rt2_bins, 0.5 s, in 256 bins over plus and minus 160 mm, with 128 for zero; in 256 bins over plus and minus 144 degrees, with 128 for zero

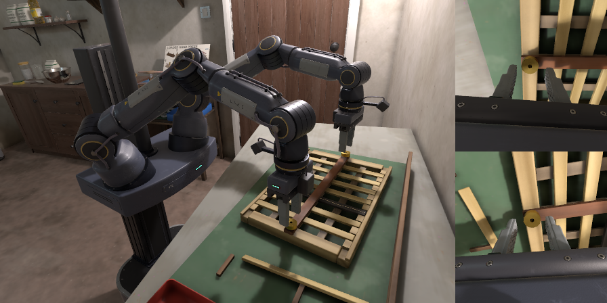R 605 -100 84, 1 0 -100, 9 100 0, 42. L 620 290 85, 0 0 -100, -12 -99 0, 42. Base. Camera 804 -559 506, -55 70 -46, 81 58 -9

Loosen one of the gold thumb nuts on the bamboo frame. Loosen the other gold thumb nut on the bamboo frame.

0 129 128 112 128 128 128 225 129 128 112 128 128 128 226 128 128 128
